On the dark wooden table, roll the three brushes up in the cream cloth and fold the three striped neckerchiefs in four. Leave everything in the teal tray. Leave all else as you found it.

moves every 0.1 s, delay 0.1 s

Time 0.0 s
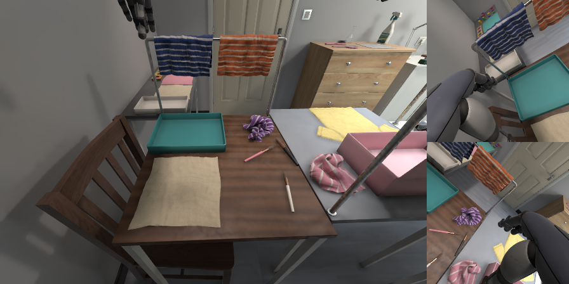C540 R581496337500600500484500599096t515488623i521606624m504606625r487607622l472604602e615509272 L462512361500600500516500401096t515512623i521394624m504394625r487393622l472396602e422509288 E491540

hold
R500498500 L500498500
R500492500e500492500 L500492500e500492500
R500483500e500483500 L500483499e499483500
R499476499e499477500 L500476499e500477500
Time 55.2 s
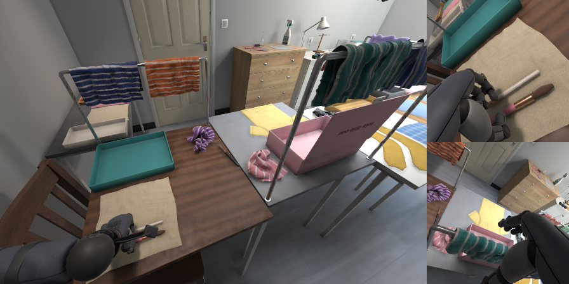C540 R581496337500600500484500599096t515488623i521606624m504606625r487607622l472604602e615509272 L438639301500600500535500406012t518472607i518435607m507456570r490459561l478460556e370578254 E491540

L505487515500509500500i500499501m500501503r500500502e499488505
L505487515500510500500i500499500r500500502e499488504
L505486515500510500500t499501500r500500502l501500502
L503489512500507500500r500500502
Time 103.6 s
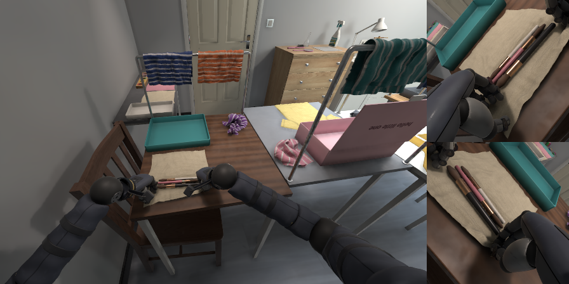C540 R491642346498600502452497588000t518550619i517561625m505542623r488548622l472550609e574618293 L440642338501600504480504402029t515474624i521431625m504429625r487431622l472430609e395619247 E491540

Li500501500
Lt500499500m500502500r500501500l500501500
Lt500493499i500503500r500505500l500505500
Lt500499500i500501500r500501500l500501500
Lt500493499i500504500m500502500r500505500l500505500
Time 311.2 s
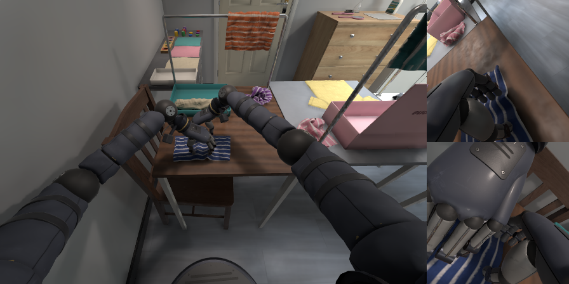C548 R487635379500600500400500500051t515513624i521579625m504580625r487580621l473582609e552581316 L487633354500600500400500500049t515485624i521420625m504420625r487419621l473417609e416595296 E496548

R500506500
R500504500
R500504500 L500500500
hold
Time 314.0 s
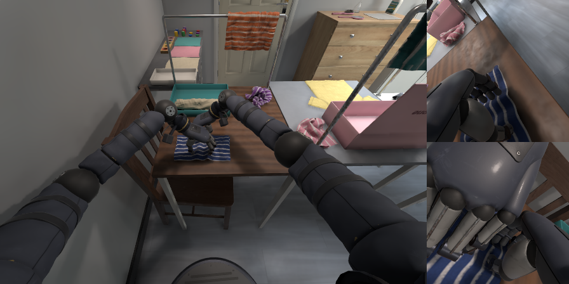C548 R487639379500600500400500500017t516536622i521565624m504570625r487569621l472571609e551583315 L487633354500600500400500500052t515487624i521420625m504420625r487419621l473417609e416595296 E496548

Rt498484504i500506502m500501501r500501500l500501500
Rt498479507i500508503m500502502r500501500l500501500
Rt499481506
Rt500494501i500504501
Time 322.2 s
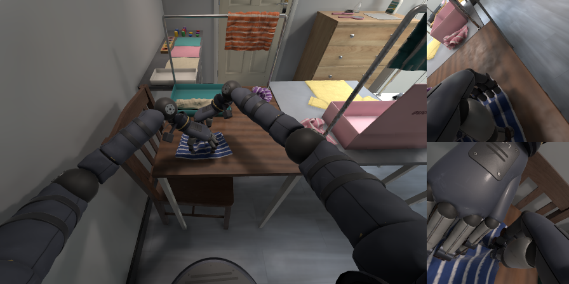C548 R489629378499600500400499500000t513543625i521552626m502551626r488546622l473549609e558580316 L489630353501600500400501499061t515491625i521416625m504415625r487414621l473412609e416595296 E496548

L500500500
hold
L501501501t500502500i500497500m500498500r500498500l500498500
R501502501 L502505503
R501504503 L503510505500500501500t500504500i500496500m500496500r500496500l500497499
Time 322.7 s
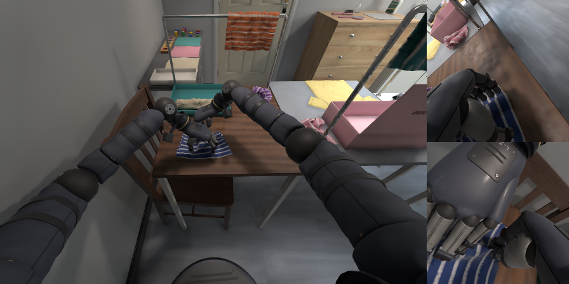C548 R489628378499600500400499500000t513543625i521552626m502551626r488546622l473549609e558580316 L489630353501600500400501499062t515492625i521415625m504414625r487414621l473412609e416595296 E496548

R501505504 L503513507
R501505504 L503513506
L502513503
L501512501
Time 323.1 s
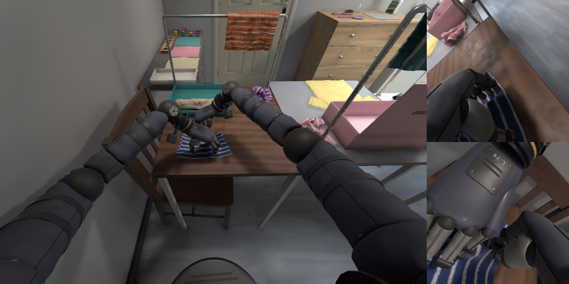C548 R490630380499600500400499500000t513543625i521552626m502551626r488546622l473549609e556580316 L490635355500600500400500499069t515495625i521411625m504411625r487410621l473410609e419596296 E496548

L500508500
L500504500
L500502500
L500502500
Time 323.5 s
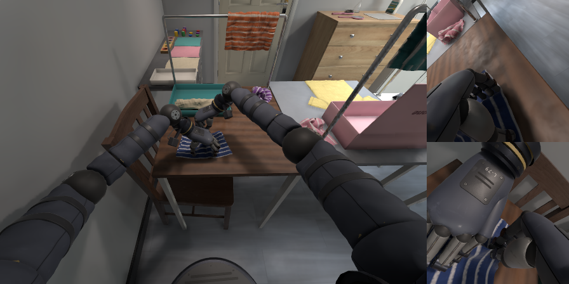C548 R490631380499600500400499500000t513543625i521552626m502551626r488546622l473549609e556580316 L490638355500600500400500499069t515495625i521411625m504411625r487410621l473410609e420597296 E496548

Li500502500m500501500r500501500l499500500
Lt500495500i500504500r500507500l499505500
Lt501486500i500508501m500504500
Lt501478498i500512500m500506500
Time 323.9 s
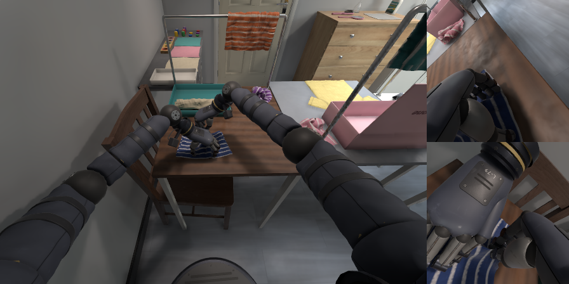C548 R490631380499600500400499500000t513543625i521552626m502551626r488546622l473549609e556580316 L490639356501600500400501499068t515495625i521413625m504411625r487412621l473412610e420597296 E496548

Lt501483499m500507500r500504500l500502500
Lt501489498i500508499m500508499r500507500l500507500
Lt500497500i500505500m500508500r500510500l500508501
Lt500501500i500502500m500505500r500506500l500506500
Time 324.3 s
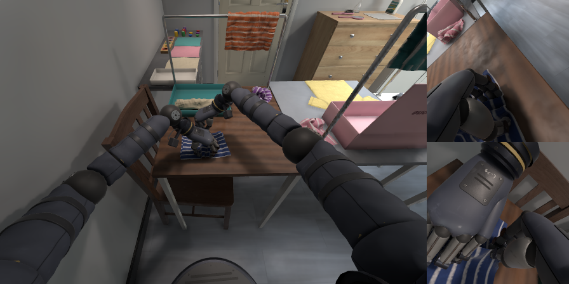C548 R490631380499600500400499500000t513543625i521552626m502551626r488546622l473549609e556580316 L490639355500600500400500499039t516475623i521425625m504418625r487420621l472418609e420597296 E496548

Lt499508501i500496500m500499500r500499500l500498500
Lt499514501i500491500m500495500r500492500l500493500
Lt499513501i500491501m500494501r500491500l500491500
Lt500512500i500494500
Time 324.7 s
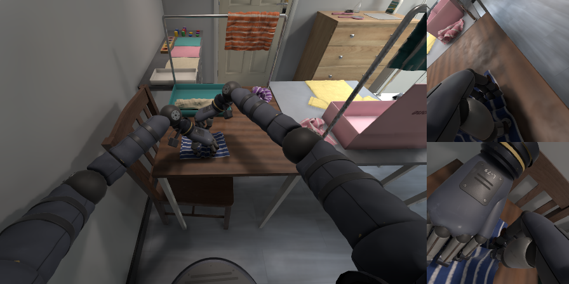C548 R490631380499600500400499500000t513543625i521552626m502551626r488546622l473549609e556580316 L490639356501600500400501499043t515480624i521423625m504421625r487422622l472419610e420597296 E496548

Lt500508500m500498500
hold
Lt500498500i500501500m500501500r500501500
Lt500492500i500503500r500506500l500507500
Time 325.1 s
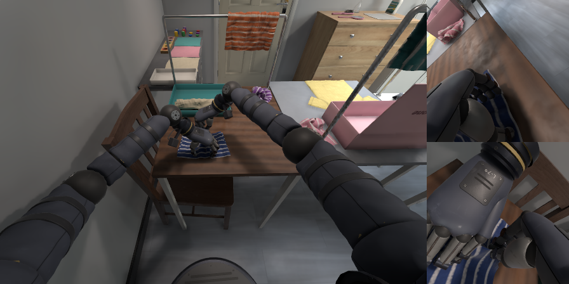C548 R490631380499600500400499500000t513543625i521552626m502551626r488546622l473549609e556580316 L490639356500600500400500499060t515492624i521417625m504418625r487416621l472414610e420597296 E496548

Lt501483499i500507500m500504500
Lt502476497i500511499m500506499r500505500
Lt501481497i500510499m500506499r500504500l500504499
Lt500490498i500507499m500506499r500506500l500506500
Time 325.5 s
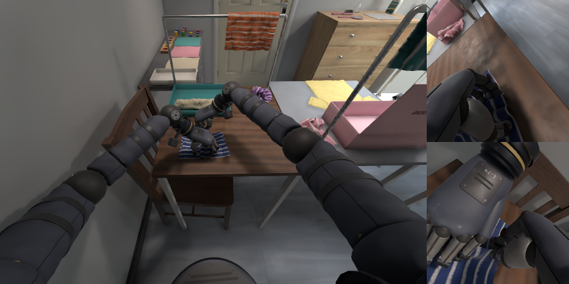C548 R490631380499600500400499500000t513543625i521552626m502551626r488546622l473549609e556580316 L490639356500600500400500499040t516477623i521424625m504421625r487422622l473421610e420597296 E496548

Lt499500500m500505500r500508500l500507500
Lt499504501i500501500r500505500l500504500
Lt499509502i500497501m500499501r500499500l500499500
Lt499513502i500493501m500496501r500493500l500494500
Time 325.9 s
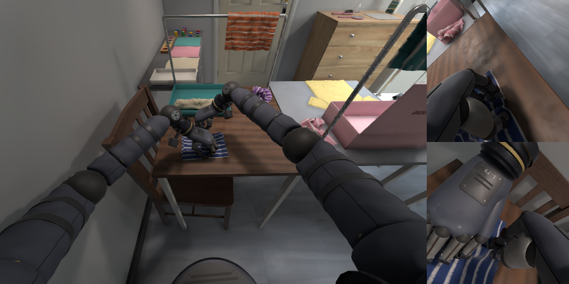C548 R490631380499600500400499500000t513543625i521552626m502551626r488546622l473549609e556580316 L490639355500600500400500499025t516469622i521431624m504428624r487430622l473427609e420597296 E496548

Lt500512502i500493501m500495501r500493500l500493500
Lm500495501
Lt500505500
Lt500503500
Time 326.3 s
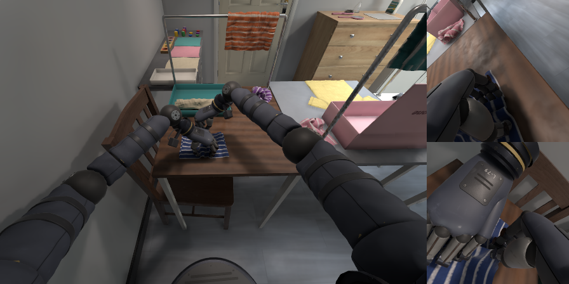C548 R490631380499600500400499500000t513543625i521552626m502551626r488546622l473549609e556580316 L490639356501600500400501499043t515482624i521423625m504424625r487423622l473421609e420597296 E496548

Lm500498500
hold
Lt500499500
Lt500499500
hold
Lt500499500i500501500r500501500
Lt501493500i500503500m500501500r500505500l500505500
R500501501 Lt501481497i500509499m500505499
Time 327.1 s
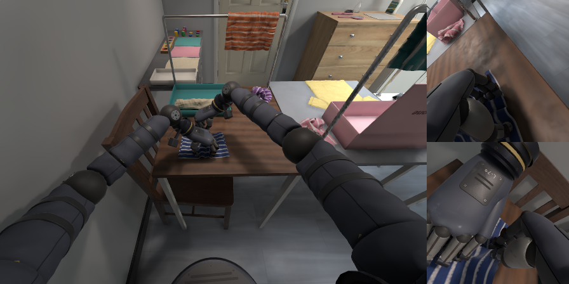C548 R490631380499600500400499500000t513543625i521552626m502551626r488546622l473549609e556580316 L490639356500600500400500499046t515484624i521423625m504422625r487423622l473420609e420597296 E496548

Lt503468491i500516496m500509498r500504500l500505500
R500501500 Lt504464486i499521494m500513497r500504500l500505500
Lt503476490i499516496m500511498r500506500l500506500
R500501500 Lt500495499i500507499m500507500r500507500l500507500
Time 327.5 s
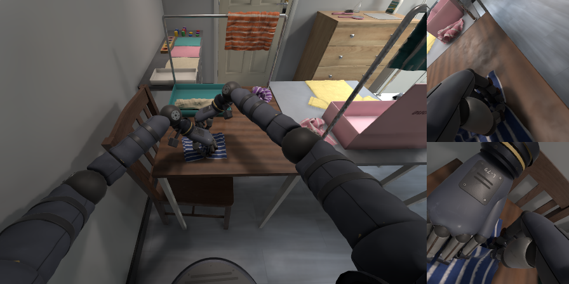C548 R490631380499600500400499500000t513543625i521552626m502551626r488546622l473549609e555580316 L490639355500600500400500499003t517453617i521438622m504432623r487429622l473427609e420597296 E496548

R500501500 Lt499502503i500505500m500503501r500507500l500506500
R500501500 Lt499505503i500504500r500506500l500506500
R500501500 Lt499505503i500502500r500503500l500503500
R500501500 Lt499509503i500499501m500500501r501500500l499500500
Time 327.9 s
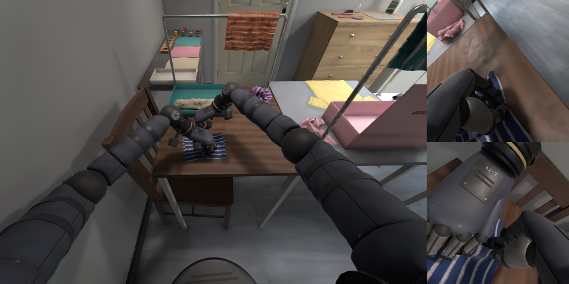C548 R490631380499600500400499500000t513543625i521552626m502551626r488546622l473549609e555580316 L490639355501600500400501499004t516457620i520440624m504436624r487437622l473435609e420597296 E496548

R500501500 Lt499512504i500495502r500497500l500497500
R500501500 Lm500498501r500499500l500499500
R500501499 Lt500502501i500499500m500499500r500504500l500504500
Lt500493498i500504499m500501500
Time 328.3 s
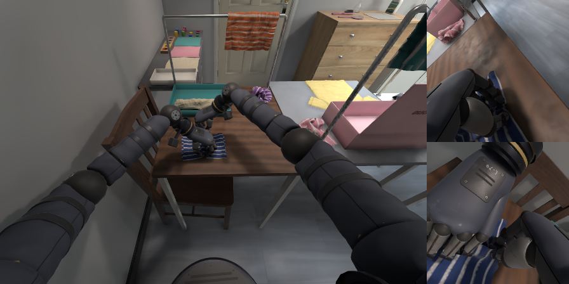C548 R490632380499600500400499500000t513543625i521552626m502551626r488546622l473549609e555580316 L490639356500600500400500499017t515468624i521437625m504435625r487436622l473434609e420597296 E496548

Lt502481494i500510497m500505499
Lt503471487i500515494m500508497
Lt504471485i499516494m500509497r500501500l500501500
Lt503477488i499514494r500502500l500502500
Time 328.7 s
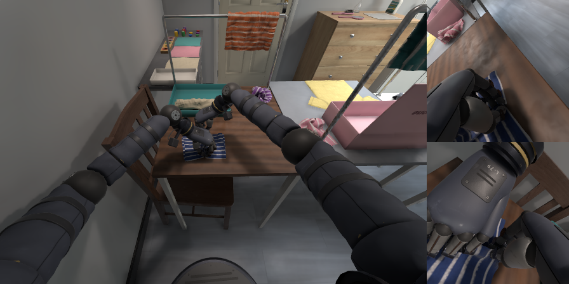C548 R490632380499600500400499500000t513543625i521552626m502551626r488546622l473549609e555581316 L490639355500600500400500499002t516457621i521442624m504438624r488440622l472438609e420597296 E496548

Lt504475486i499518493m501507498
Lt504475485i500519492m501508497r500502500l500502500
Lt504474485i500521492r500502500l500502500
Lt504473485m500508497r500502500
Lt504473484m500509497r500502500
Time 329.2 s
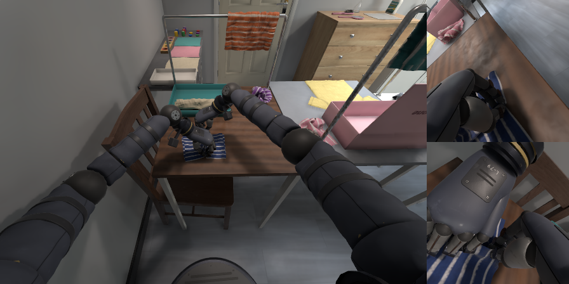C548 R490632380499600500400499500000t513543625i521552626m502551626r488546622l473549609e555581316 L490639356500600500400500499000t516454620i521440625m504440624r488442622l472441609e420597296 E496548

Lt504472484i497522491r500502500l500502500
L500500500m500510496r500503500
Lt503471483m500510496l500502500
Lm501511496
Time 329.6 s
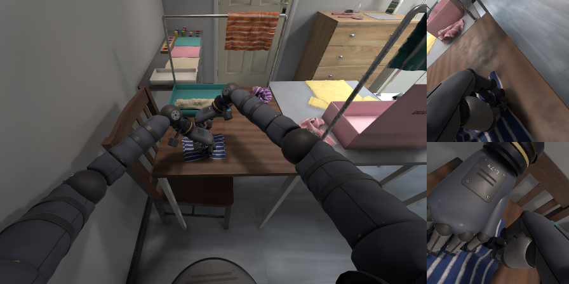C548 R490632380499600500400499500000t513543625i521552626m502551626r488546622l473549609e555581316 L490639356501600500400501499000t519454621i528442625m504441624r488444622l473443609e420597296 E496548

Lr500502499l500502500
Lt504472483
hold
hold
Lm500512495
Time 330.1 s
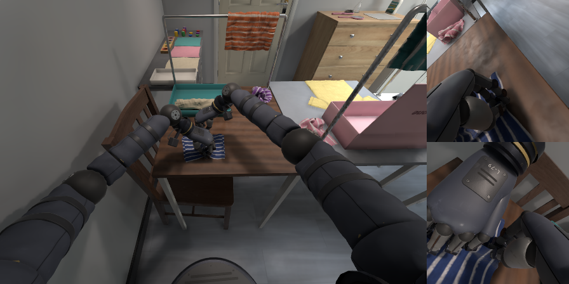C548 R490632380499600500400499500000t513543625i521552626m502551626r488546622l473549609e555581316 L490638356501600500400501499000t517452621i530444625m505440625r488446622l473445609e420597296 E496548

L500500499t504472483
R500498501 L500495499r500502500
R500495501 L500490499t504471483i490519492
R500493500 L500486499l500501500
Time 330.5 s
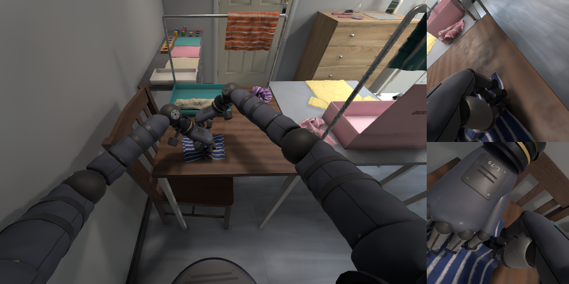C548 R490632380499600500400499500000t513543625i521552626m502551626r488546622l473549609e555580316 L490637355500600500400500499000t516452620i529445624m504440626r487446622l473445609e419597296 E496548

R501493500 L500485499t505472483m501513494
R501493500 L500485499t503480487r500502499l500502500
R500493500 L499486499t502485490i495508496m501512494
R498490499 L497484498e494491503
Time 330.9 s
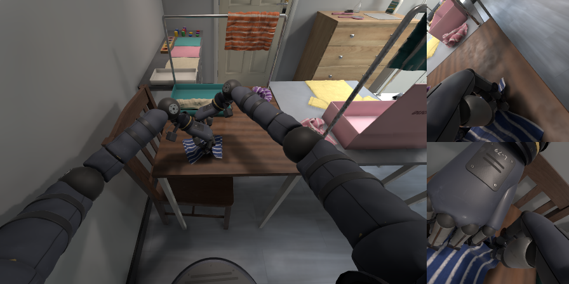C548 R490629380499600500400499500000t513543625i521552626m502551626r488546622l473549609e556580316 L490631355500600500400500499000t517440616i525455621m504442625r487447622l472446610e418595297 E496548

R496485499 L495481498
R494483499 L494480498i496511494m501513494
R493483498 L494481497
R494483498 L494481498
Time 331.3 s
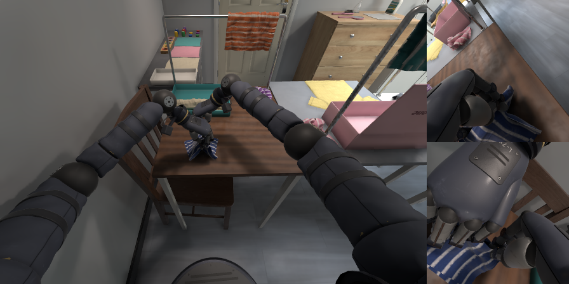C548 R488623379499600500400499500000t513543625i521552626m502551626r488546622l473549609e556577317 L488623354500600500400500499000t515440616i522453622m503441626r487447622l473447609e416592298 E496548

R494483499 L494481498
R491484499 L492482498
R488483499 L489483498
R487484499 L487483498
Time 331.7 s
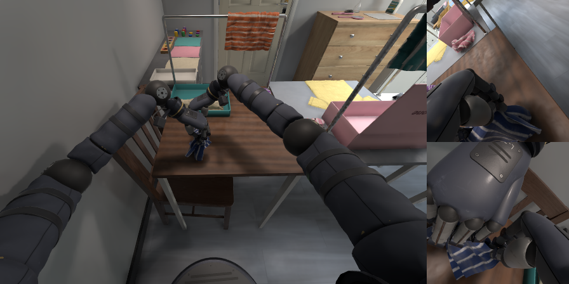C548 R485616379499600500400499500000t513543625i521552626m502551626r488546622l473549609e555574318 L485616354500600500400500499000t514440616i521454621m502442626r487447622l473447609e413589298 E496548

R487484499 L486484499
R487484499 L487484499
R488484500 L487484499
R487485499 L487484499
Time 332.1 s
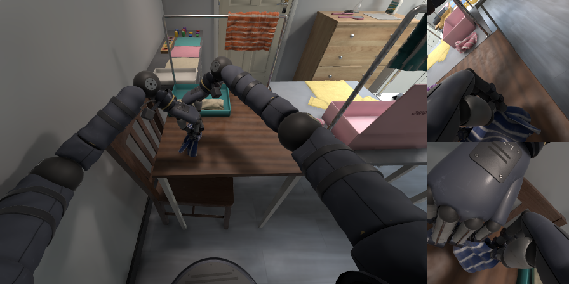C548 R479609378499600500400499500000t513543625i521552626m502551626r488546622l473549609e551570319 L479609353501600500400501499000t514440616i521454621m502442626r487447622l473447609e410586298 E496548

R487485499 L488485499
R492490500 L492490499
L497496499
hold
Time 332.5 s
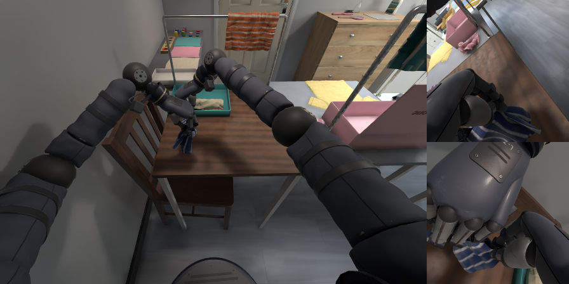C548 R475603378499600500400499500000t513543625i521552626m502551626r488546622l473549609e546566319 L475604353501600500400501499000t514440616i521454621m502442626r487447622l473447609e407583298 E496548

R501501500
hold
hold
hold
